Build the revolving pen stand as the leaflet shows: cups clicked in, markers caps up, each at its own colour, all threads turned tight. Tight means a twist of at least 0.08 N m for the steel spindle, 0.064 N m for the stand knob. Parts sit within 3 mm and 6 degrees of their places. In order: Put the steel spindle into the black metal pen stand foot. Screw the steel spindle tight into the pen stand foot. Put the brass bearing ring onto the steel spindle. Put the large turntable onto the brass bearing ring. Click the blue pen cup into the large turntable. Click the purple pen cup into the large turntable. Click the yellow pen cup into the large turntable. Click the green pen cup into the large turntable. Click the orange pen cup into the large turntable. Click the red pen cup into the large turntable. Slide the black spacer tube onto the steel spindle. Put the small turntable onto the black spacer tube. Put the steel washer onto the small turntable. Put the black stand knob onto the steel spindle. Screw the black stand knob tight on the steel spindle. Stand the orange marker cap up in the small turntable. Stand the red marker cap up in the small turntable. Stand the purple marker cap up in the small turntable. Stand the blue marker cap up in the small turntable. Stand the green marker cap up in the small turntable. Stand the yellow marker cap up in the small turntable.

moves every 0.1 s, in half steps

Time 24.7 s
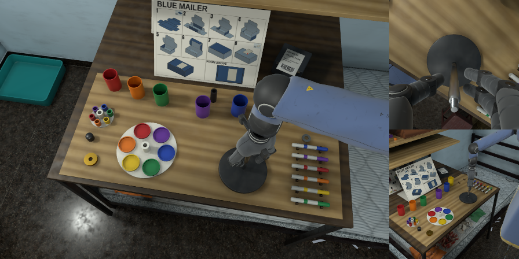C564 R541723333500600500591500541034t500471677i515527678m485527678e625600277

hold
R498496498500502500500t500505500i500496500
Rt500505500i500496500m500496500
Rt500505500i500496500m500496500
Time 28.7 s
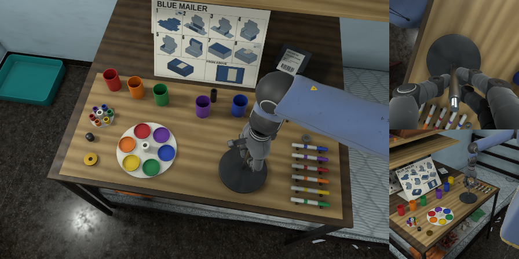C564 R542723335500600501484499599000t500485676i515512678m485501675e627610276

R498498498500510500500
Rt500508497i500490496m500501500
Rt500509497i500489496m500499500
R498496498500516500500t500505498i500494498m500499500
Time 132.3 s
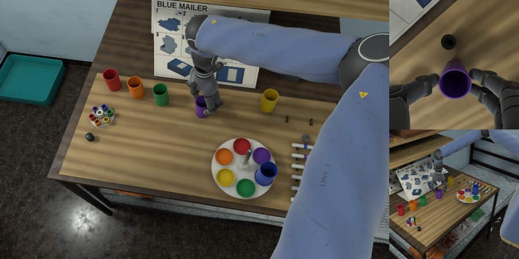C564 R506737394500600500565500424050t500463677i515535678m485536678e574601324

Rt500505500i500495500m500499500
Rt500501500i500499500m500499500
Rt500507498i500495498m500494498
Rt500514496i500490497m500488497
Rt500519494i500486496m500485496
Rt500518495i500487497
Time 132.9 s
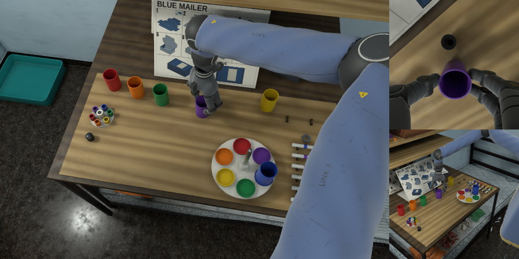C564 R506737394500600500565500424047t500465676i515533678m485535678e574601324

R498496498i500486497m500485497
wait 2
R498492498
R502474494
R507456487e509474491
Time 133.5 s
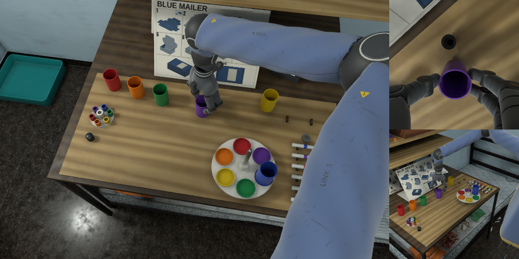C564 R506736393500600500565500424046t500465676i515533678m485535678e575600323

R526444472500496500500
R545442453500490500500
R563446435500486500500
R573458426498482500500
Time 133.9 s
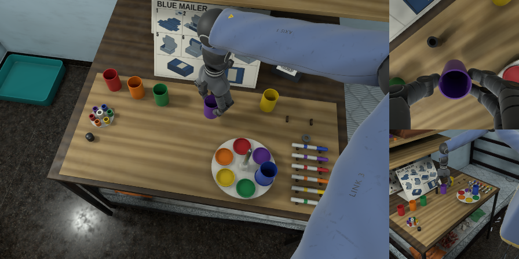C564 R515724384500600501569501428046t500465676i515533678m485535678e587592315

R578470420498482498500
R578482420498482498500e577486432
R578490420498482500500e577494428
R578494418498484500500e577502424
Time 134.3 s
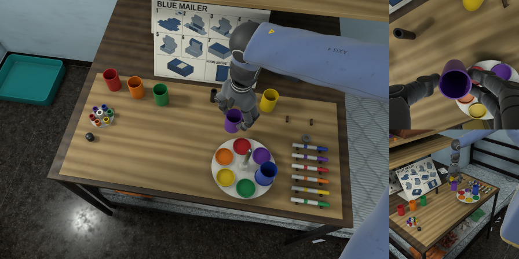C564 R533720367500600500579501439046t500465676i515533678m485535678e605588298

R578498418498484498500e574506422
R576498422498484498500e570510421
R565500433498486500500e557514430
R554508444500490500500
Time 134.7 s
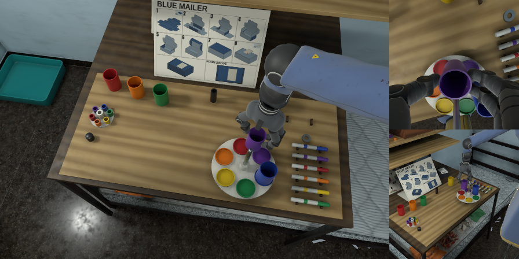C564 R550720350499600500586501448046t500465676i515533678m485535678e621590281

R537518459e533532459
R520524476498498498500e524546478
R507516489
R502504496
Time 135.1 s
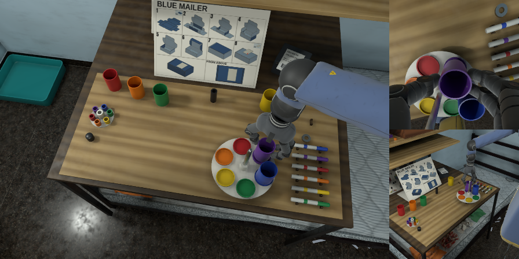C564 R556725344500600500587500451046t500465676i515533678m485535678e626596274

hold
hold
R498498496
R498502498
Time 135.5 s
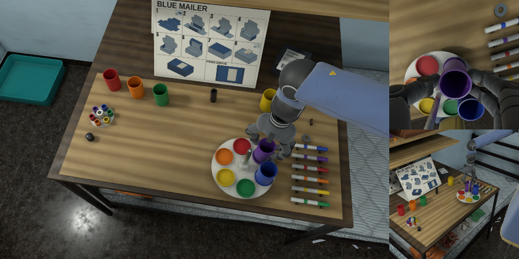C564 R556725344500600500587500450046t500465676i515533678m485535678e627596274

R498506498498500500500
R498508498
R498508498
R498508498
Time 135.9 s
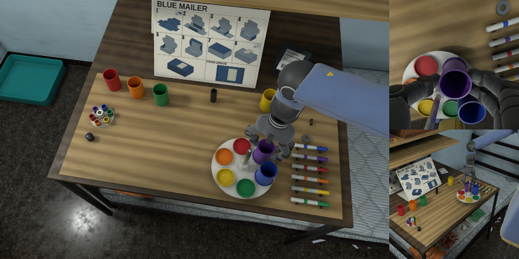C564 R556727344500600499587500451046t500465676i515533678m485535678e626597275

R498508498
R498508498
R498506498
R498508498
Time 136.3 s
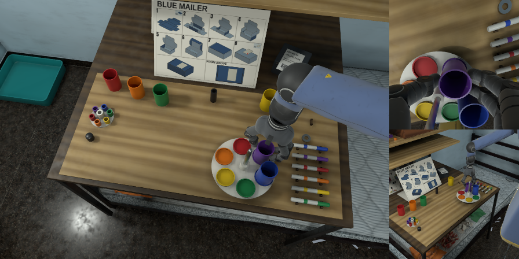C564 R556729344500600499587500450046t500465676i515533678m485535678e626598276

R498510498
R498496498
hold
hold
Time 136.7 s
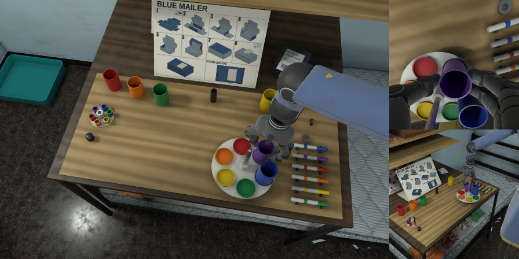C564 R556729344500600499587500450046t500466676i515533678m485535678e626599276

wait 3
R496498496t500514496i500488497m500487497
Rt500506499i500495499m500495499
Rt500499500i500501500m500501500
Rt500498500i500502500m500502500
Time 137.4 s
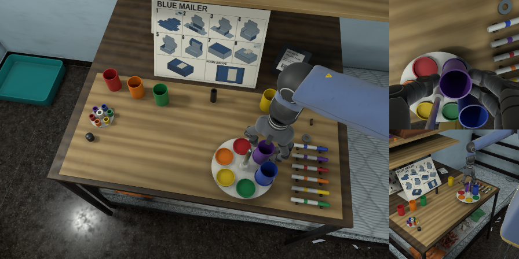C564 R556729344500600499587500450049t500464676i515535678m485536678e626598276

Rt500497500i500503500m500503500
Rt500496500i500504500m500504500
Rt500491500i500509500m500508500
hold
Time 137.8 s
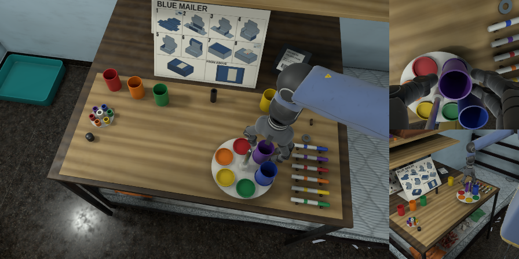C564 R556729344500600499587500451062t500457676i515541678m485542678e626599276

Rm500504500
Ri500502500
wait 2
R498496498
R500478502
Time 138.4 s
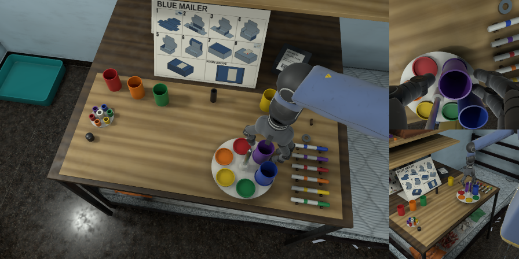C564 R556729344500600499587500451068t500454676i515544678m485544678e626599276

R501454512
R507446544
R514450579e474476532
R520464607e462480551
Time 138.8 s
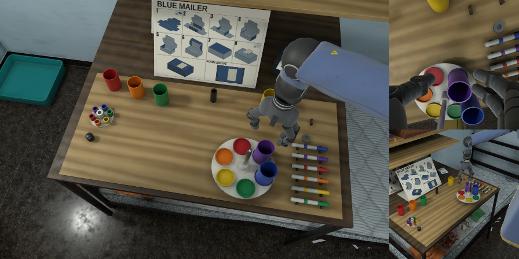C564 R559718357499600499587500451068t500454676i515544678m485544678e623594278

R523478619e454488560
R525490620e449492564
R525500620504502498500e443500568
R522506609
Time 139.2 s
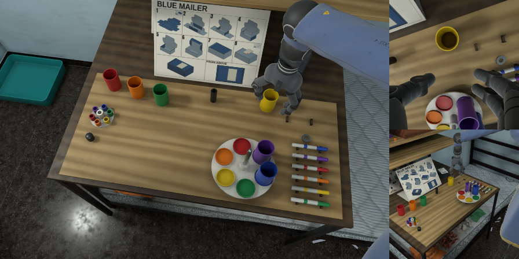C564 R564718384499600498586500450068t500454676i515544678m485544678e612592293

R519510593
R516510575
R512510559
R504506532
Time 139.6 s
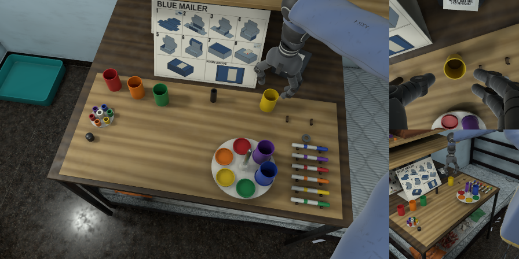C564 R568721400500600499586500450068t500454676i515544678m485544678e602594303

hold
hold
R500496496
hold
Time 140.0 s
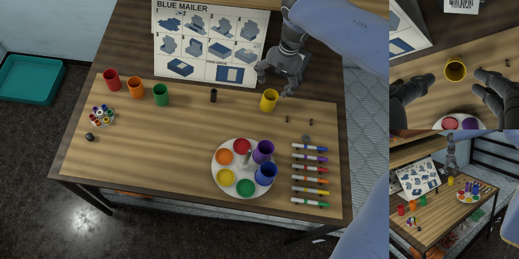C564 R568721401500600500586500450068t500454676i515544678m485544678e601595304

hold
R498522496
R498546494500498500500
R498556494
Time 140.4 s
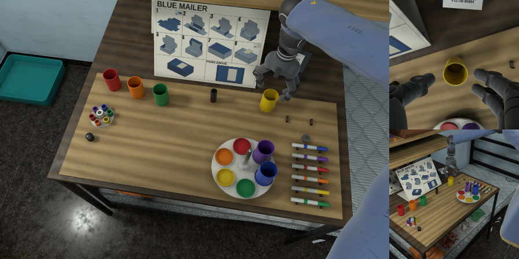C564 R568728400500600499587500451068t500454676i515544678m485544678e601598305

R500552498
R500542498
R498532496502500500500
R498516496
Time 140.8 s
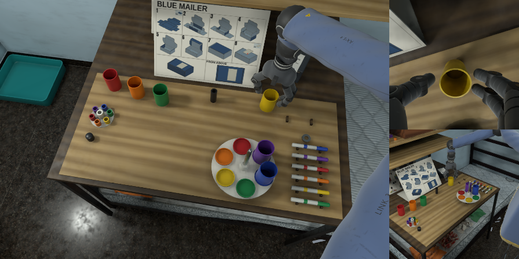C564 R568737400500600500587500451068t500454676i515544678m485544678e600603306

hold
hold
hold
hold
Rt500505500i500495500m500495500
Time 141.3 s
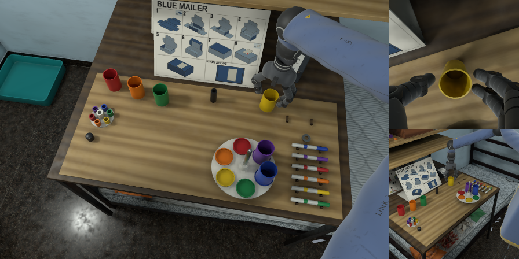C564 R568737400500600500587500451068t500454676i515544678m485544678e601604306

hold
Ri500495500m500495500
Rt500504500i500495500m500495500
Rt500504500i500495500m500495500
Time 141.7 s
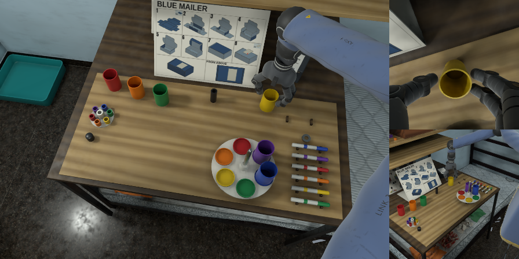C564 R568737400500600500587500451056t500460676i515538678m485538678e601604306

Rt500504500i500495500m500495500
Rt500504500i500495500m500495500
Rt500504500i500495500m500495500
Rt500500501i500499500m500499500
Rt500506499i500496499m500495499
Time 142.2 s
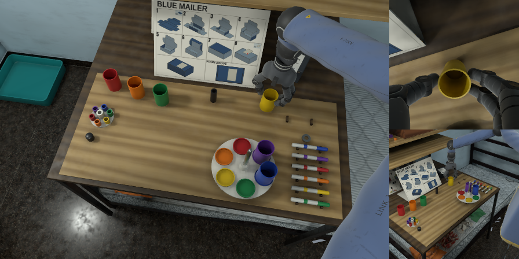C564 R568737400500600500587500451049t500462677i515534678m485534678e601604306

Rt500513496i500491497m500490497
Rt500518494i500487496m500486496
Rt500517495
Rt500517496i500487497m500486497
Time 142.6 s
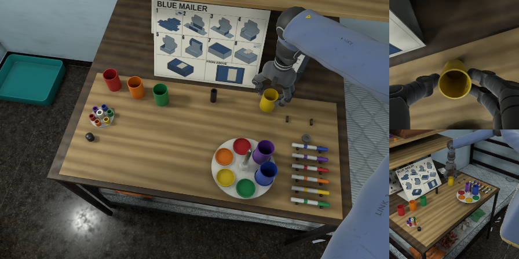C564 R568737400500600500587500451046t500465676i515533677m485533678e601604306

hold
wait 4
R498494498
R498482496e494494504
R498458496e498478498
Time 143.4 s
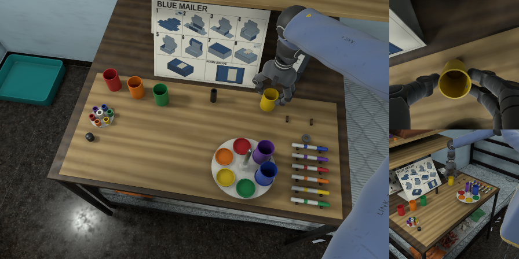C564 R568735400500600500587500451046t500465676i515533677m485533678e601602306

R493430488
R486408477
R477394464
R471388454
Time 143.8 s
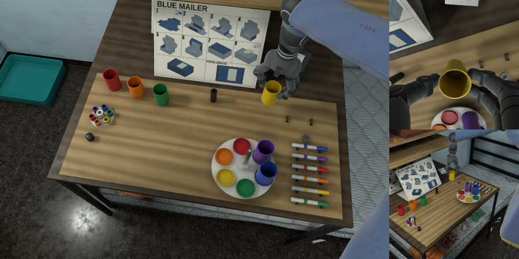C564 R565715395500600501587501450046t500465676i515533677m485533678e605593300

R468388446
R466388444e518450467
R462392441e514452469
R459398433e514456467
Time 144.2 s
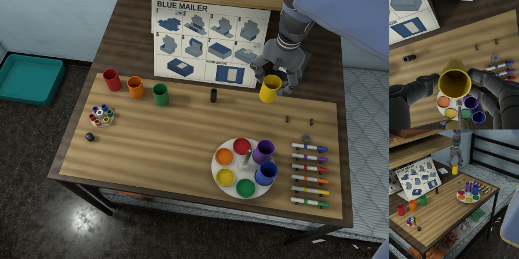C564 R557691382500600501587501451046t500465676i515533677m485533678e610581291

R454418421e517468465
R443442408e520480466
R436466394e522490468
R436486390e520500474
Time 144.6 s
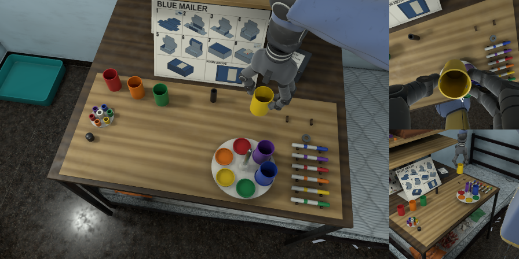C564 R545681361500600502587500450046t500465676i515533677m485533678e615575282

R434494391e518504479
R434500391e515504483
R432504391e505482484
R434510391e497474488
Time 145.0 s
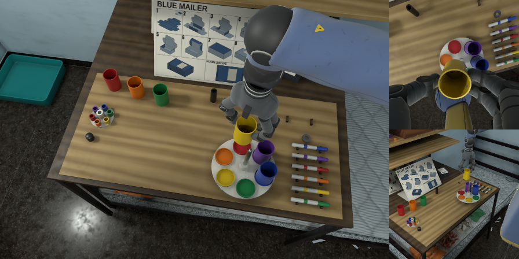C564 R532682338501600501587500450046t500465676i515533677m485533678e618573277

R441536404e498498502
R457574429e499532518
R475606458e502554528
R489618483e500564532
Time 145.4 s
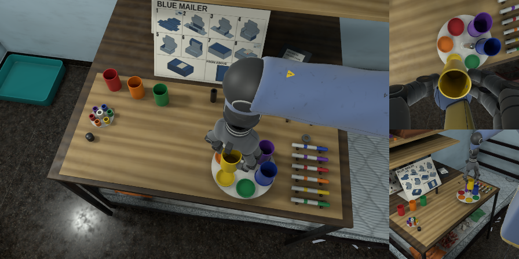C564 R524699325501600500587500451046t500465676i515533677m485533678e616576282

R496612494e500564528
R498600496e502560522
R498580496e503560516
R498562496e507558510
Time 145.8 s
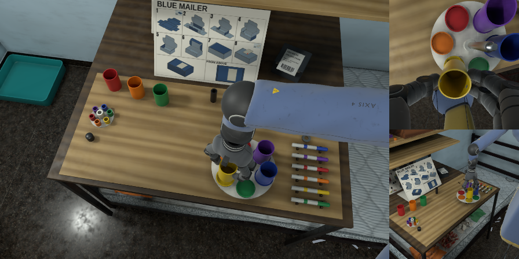C564 R524720325500600499587499451046t500465676i515533677m485533678e614589288

R498542496
R498518498
hold
hold
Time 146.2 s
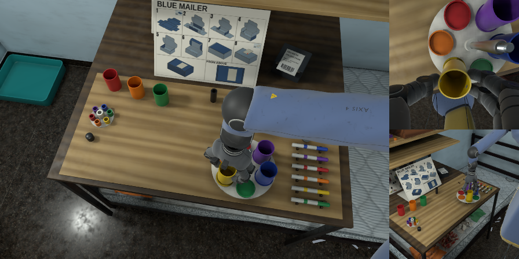C564 R524724325500600500587500451046t500465676i515533677m485533678e615593290

hold
R498502498500502502500
R498506498
R498508498498500502500
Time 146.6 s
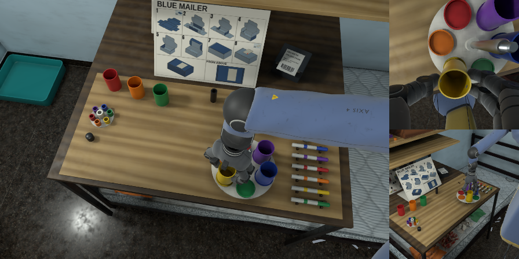C564 R524726325499600500587501450046t500465676i515533677m485533678e615594289

R498508500
R498508500
R498508498
R498508496
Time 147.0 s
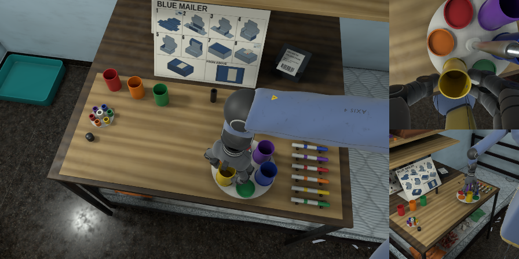C564 R524728325498600499587501450046t500465676i515533677m485533678e615596290

R498508496
R498508498
R498510498
R498498498
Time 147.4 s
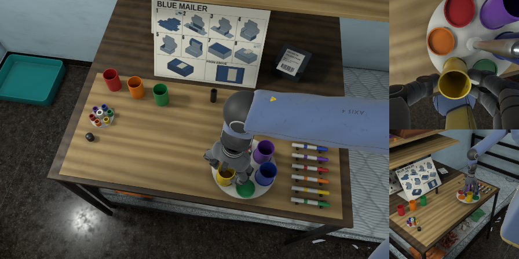C564 R524729325499600499587501450046t500465676i515532677m485533678e615597290

R500496498
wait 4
Ri500488498
Rt500508498i500494499m500493498
Rt500499500i500501500m500500501
Rt500498500i500502500m500502500
Rt500498500i500503500m500503500
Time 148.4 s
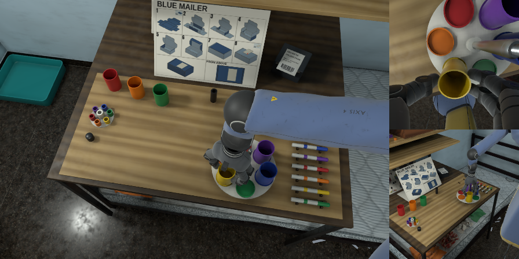C564 R524729325498600499587501450049t500463676i515534678m485534679e615597290

Rt500497500i500504500m500504500
Rt500491500i500509500m500509500
Ri500509500
R498496498t500495500
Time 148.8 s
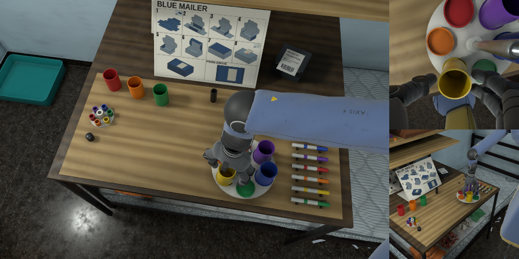C564 R524729325498600499587501450064t500456676i515542678m485542678e615597290

hold
hold
Rm500501500
hold
R498486498
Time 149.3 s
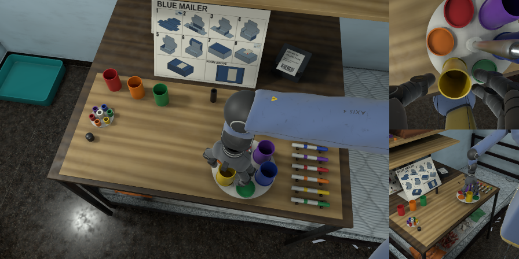C564 R524729325498600499587501450068t500454676i515545678m485544678e615597290

R498468498
R492456505500502500500
R485454515500504500500
R474460532500508498500
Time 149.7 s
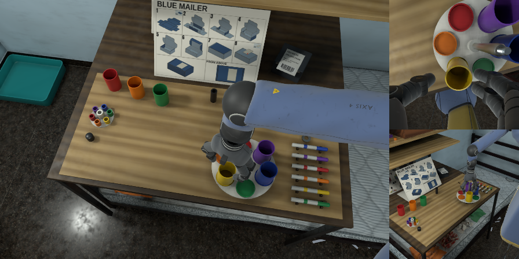C564 R522720328498600499585501448068t500454676i515545678m485544678e615593289

R465470545500512498500e468478532
R458480555500514500500e461482539
R454486560500514500500
R451490566502516500500
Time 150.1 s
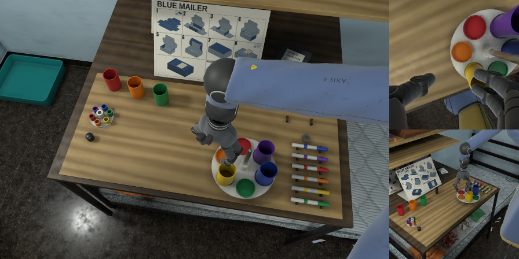C564 R513717340499600499579501439068t500454676i515545678m485544678e606589298

R445492572502520500500
R442492579502520500500
R438494583500520498500e428498557
R432494589502522498500e422498558
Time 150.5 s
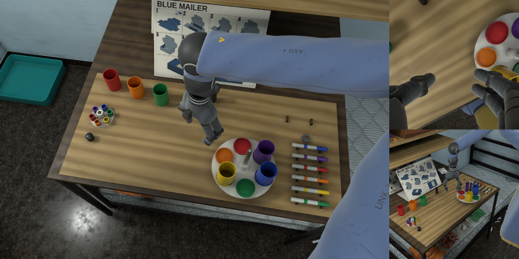C564 R500716359499600499569500427068t500454676i515545678m485544678e591588311

R429494594502524500500e420506556
R427498598502524500500e414514557
R427502600502526500500e410518555
R425504602504526500500e404524553
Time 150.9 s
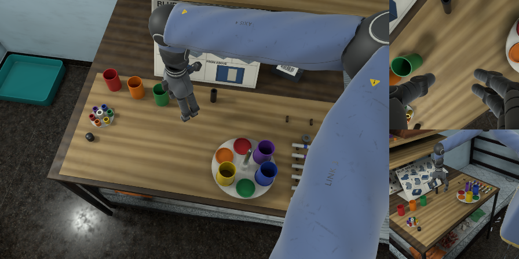C564 R484716381500600499553499415068t500454676i515545678m485544678e571590324

R425508602504526500500e399526550
R431512593504524500500
R438512583504520500500
R451512566502516500500
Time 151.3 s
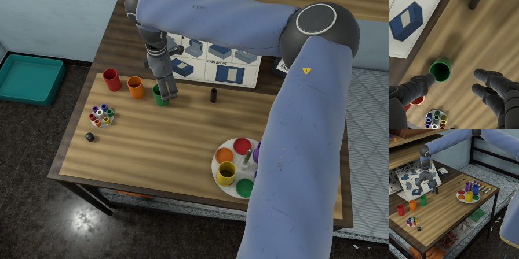C564 R470719401500600499538499408068t500454676i515545678m485544678e549595333

R462508551502512500500
R476504532
R489498511
hold
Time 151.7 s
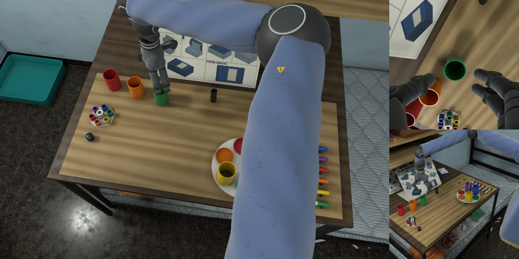C564 R465721407500600499535499406068t500454676i515545678m485544678e540598336

hold
R500498498
hold
hold
R500498500
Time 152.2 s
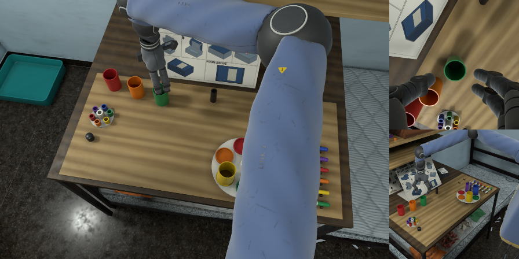C564 R465721407500600500535500406068t500454676i515545678m485544678e540598336

hold
hold
R498502498
R498522496
